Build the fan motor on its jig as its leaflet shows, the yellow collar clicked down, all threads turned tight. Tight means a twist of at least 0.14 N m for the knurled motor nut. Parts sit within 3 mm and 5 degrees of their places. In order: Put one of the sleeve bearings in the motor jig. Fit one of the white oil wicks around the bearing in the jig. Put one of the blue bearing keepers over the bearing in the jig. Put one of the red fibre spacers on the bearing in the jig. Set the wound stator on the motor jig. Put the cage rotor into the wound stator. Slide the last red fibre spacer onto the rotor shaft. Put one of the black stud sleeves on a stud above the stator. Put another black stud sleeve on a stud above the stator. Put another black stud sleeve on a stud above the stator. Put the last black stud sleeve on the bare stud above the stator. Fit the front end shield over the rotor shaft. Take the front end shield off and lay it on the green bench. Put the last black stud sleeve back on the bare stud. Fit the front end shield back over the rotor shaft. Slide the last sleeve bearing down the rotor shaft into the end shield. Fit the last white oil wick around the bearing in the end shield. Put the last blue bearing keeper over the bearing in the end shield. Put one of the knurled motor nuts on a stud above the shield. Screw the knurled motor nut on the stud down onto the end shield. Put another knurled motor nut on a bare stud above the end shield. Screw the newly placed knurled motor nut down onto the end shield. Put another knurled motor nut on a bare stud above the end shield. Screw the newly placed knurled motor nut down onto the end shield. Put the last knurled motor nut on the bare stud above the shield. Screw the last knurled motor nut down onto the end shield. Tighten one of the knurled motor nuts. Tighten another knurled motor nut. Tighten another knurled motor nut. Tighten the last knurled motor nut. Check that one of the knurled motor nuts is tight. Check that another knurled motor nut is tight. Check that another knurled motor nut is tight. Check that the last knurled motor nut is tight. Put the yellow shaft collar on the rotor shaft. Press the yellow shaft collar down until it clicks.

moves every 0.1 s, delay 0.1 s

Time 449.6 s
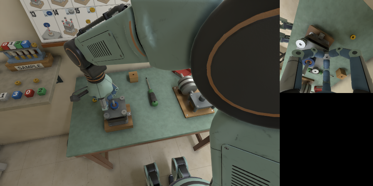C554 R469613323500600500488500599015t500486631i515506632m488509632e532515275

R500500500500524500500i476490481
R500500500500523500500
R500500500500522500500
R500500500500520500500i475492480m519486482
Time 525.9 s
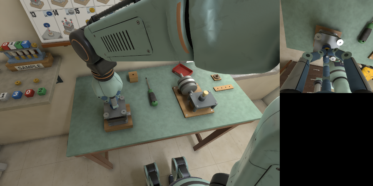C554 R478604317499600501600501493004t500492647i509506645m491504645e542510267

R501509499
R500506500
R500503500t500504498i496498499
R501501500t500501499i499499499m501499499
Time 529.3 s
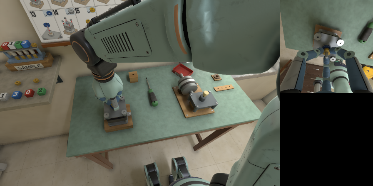C554 R479605317500600500600500493018t500483647i515509647m486508646e542510267

Rm501499500
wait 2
R500502500
R500503500
hold
Rt500499500i501501500m499501500
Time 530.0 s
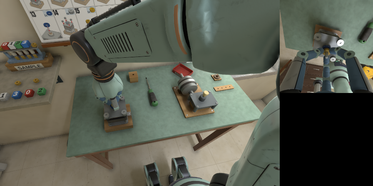C554 R479605317500600500600500493018t500483646i515509646m486508647e542510267

Rt500496500i503502500m497502500
Rt500496500i504502500m496502500
hold
Ri501500500m497501500
Rt500499500
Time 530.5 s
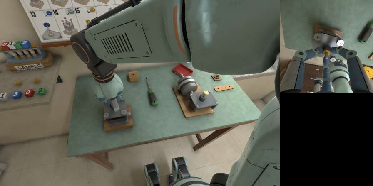C554 R479605317500600500600500493026t500479646i519510646m482510647e542510267

Rm499501500
R500497500
R500493500i500500501
R500492500
R500493500
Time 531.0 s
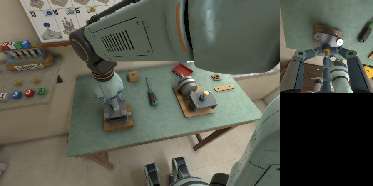C554 R479603317500600500600500493027t500479646i519510647m481511647e543510266

hold
R500499500
hold
hold
R500490500
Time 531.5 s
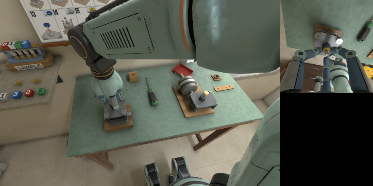C554 R479602317500600500600500493027t500479646i519510647m481511647e543510266

R501481500t500494500i505503500m495503500
R505477497t500488500i510506500m490506500
R512477494
R524474488t500494500
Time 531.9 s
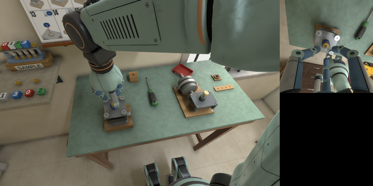C554 R481593315500600500600500493045t500469647i526515647m474515647e547508263

R536472482
R542475478
R540481478
R533486483
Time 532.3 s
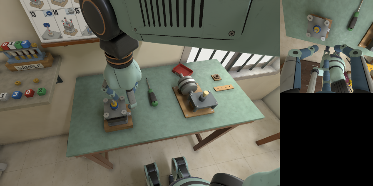C554 R498583307500600500600500493050t500467647i528516647m472517647e562505250

R524491488
R512496494
R504499498
hold
